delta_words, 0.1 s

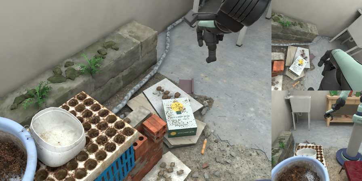R 180 482 635, -1 100 0, -15 0 99, 37, tips 15 10 117, 16 80 113, 6 44 75, -10 40 66, -22 39 60. Camera 939, -3 70 71, 100 4 0

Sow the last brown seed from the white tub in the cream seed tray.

R left 70 down 8 near 21 ccw 8 tipleft 1 close 13t501511489i501490494m500499500r500500500l500500500
